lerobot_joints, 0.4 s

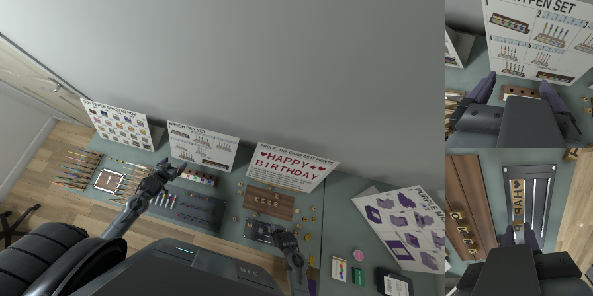R joints -47 11 3 106 -19 -58 104, 106 -294 72, -1 0 -100, -99 -14 1, 23. L joints -46 22 -1 123 1 -35 21, 312 301 229, 67 0 -74, 0 -100 0, 94. Torso joints 781. Base. Camera 210 14 1005, 30 8 -95, 26 -97 0
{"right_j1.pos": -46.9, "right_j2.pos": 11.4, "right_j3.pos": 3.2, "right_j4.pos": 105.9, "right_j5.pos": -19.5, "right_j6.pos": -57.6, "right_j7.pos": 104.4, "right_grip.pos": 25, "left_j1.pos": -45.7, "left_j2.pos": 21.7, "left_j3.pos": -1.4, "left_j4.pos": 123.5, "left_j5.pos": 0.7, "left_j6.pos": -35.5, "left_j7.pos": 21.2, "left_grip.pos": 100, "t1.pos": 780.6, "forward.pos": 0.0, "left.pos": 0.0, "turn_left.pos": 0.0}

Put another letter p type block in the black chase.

{"right_j1.pos": -45.8, "right_j2.pos": 9.0, "right_j3.pos": 3.2, "right_j4.pos": 102.8, "right_j5.pos": -15.0, "right_j6.pos": -56.3, "right_j7.pos": 106.6, "right_grip.pos": 16, "left_j1.pos": -45.7, "left_j2.pos": 21.7, "left_j3.pos": -1.3, "left_j4.pos": 123.6, "left_j5.pos": 0.7, "left_j6.pos": -35.5, "left_j7.pos": 21.3, "left_grip.pos": 100, "t1.pos": 780.3, "forward.pos": 0.0, "left.pos": 0.0, "turn_left.pos": 0.0}
